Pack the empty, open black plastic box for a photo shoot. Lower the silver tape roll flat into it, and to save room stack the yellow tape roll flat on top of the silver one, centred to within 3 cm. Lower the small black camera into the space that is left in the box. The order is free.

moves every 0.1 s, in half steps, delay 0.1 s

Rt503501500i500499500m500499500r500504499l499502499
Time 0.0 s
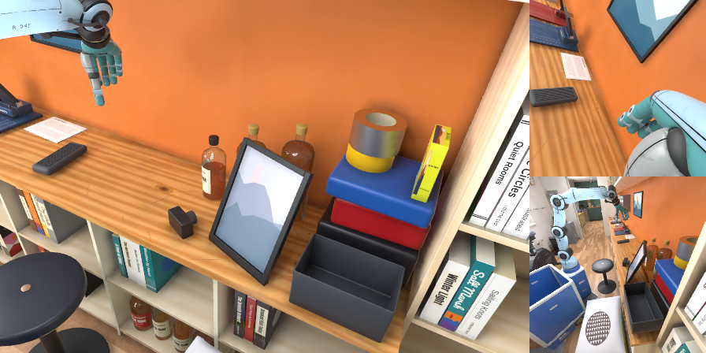C535 R400596479500600500467500594114t518487647i525624648m505625649r485625645l467623622e359546358

Rt499509501i501501499m500484501r498515495l497505497
Rt497519502i501488503r497515494l495504498
Rt497523501i500484503m500484500r497515494l495504497
Rt500522500i500484503m500485499r498514492l496504497
Rt502516499i500491501m500486499r498514492l498504497
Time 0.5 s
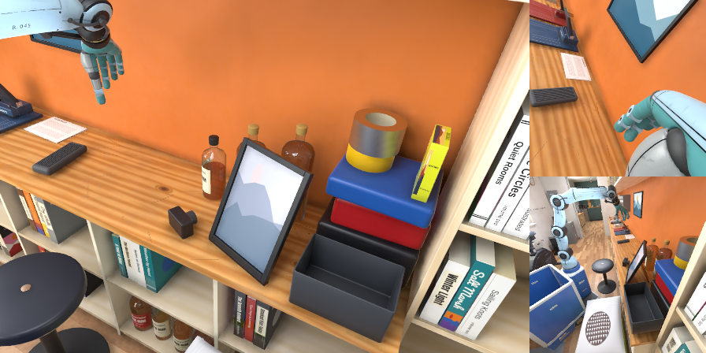C535 R400596479500600500467500594082t516509649i526610651m505606650r482644638l461628619e359546358

Ri500492500m500488499r498514491l498506495
Rm500492500r499513490l498506495
Ri500495500r499513489l498506495
Ri500495499r499511490l498507494
Ri500495499r499507493l498506494
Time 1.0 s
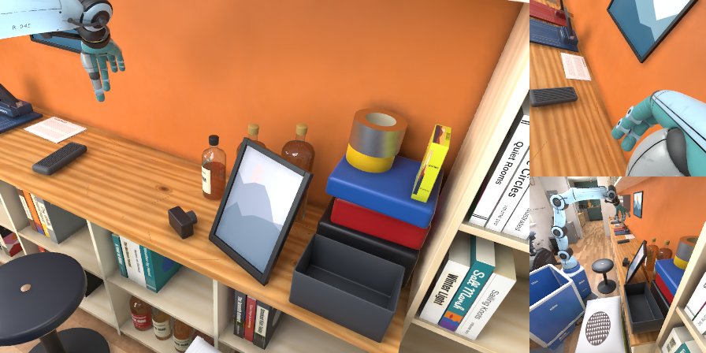C535 R400596479500600500467500594057t518521648i526599652m505591649r480666622l458637612e359546358

Ri500496499r499504496
Ri500495499r500502498l499504496
Ri499495499l498505494
Rl499503497
R520498496503506501500l499502497
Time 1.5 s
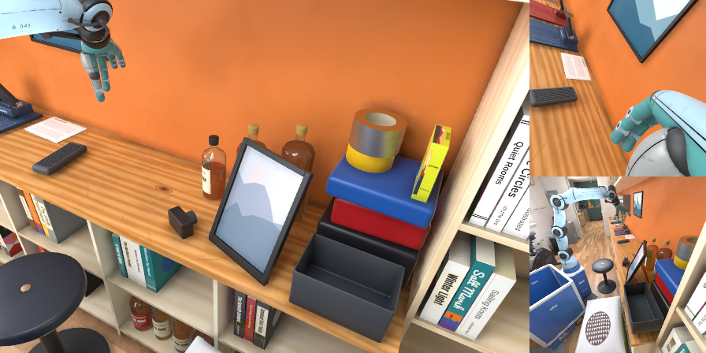C535 R400596479500600500467500594052t518521648i525591650m505590649r479672616l455645604e359546358

R552496492505514503500l499502498
R590494486508526506500l499502497
R614492482509532508500l499503497
R630492479511536509500l499502497
R634492478513538506500l499502497
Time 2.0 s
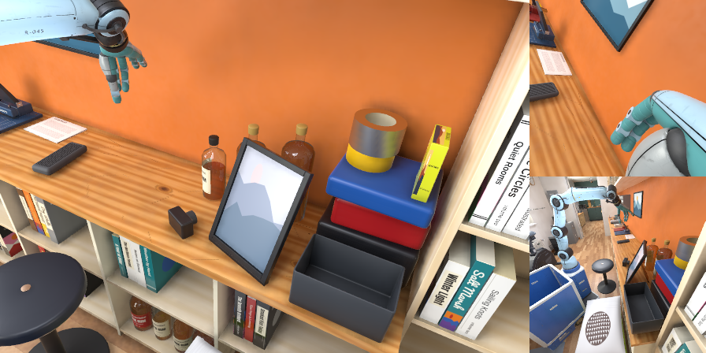C535 R415595477497600505482495598052t518521648i525590650m505590649r479672616l454647601e362547358

R636492477514538506500l500500499
R636490477514538504500l501499501
R636492477514538504500
R634492478513538502500
R634492478515538501500
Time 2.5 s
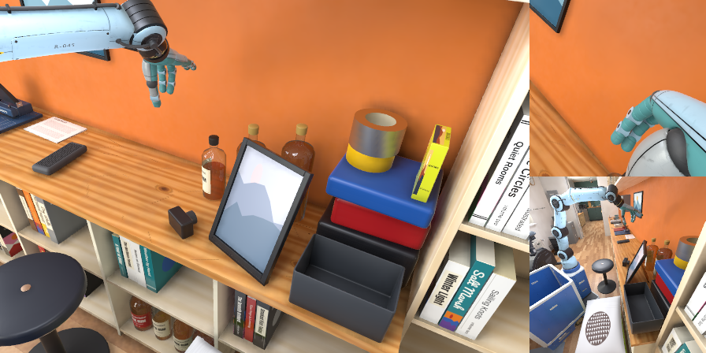C535 R445593473494598517511484598052t518521648i525590650m505590649r479672616l455647601e370548357

R634490478515538500500
R634492478515538500500
R632490479515538500500
R632492479516538497500
R632492479516538497500
